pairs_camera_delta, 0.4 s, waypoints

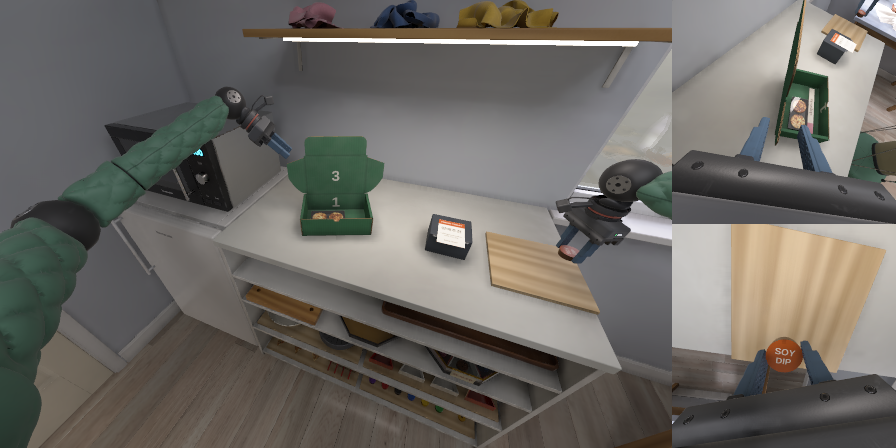R 616 71 652, 0 78 63, -1 -63 78, 46. L -165 -242 826, 71 55 44, 0 62 -78, 40. Base. Head 0 38. Camera 563, 0 -78 -62

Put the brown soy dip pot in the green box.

R: position x=-142 y=-61 z=+41 rotation rx=-0.2 ry=+0.0 rz=+0.0 grip=-2 | L: position x=+0 y=+0 z=+1 | base forward=+0 left=+0 turn_left=+0.0 | head pan=-0.1 tilt=+0.2
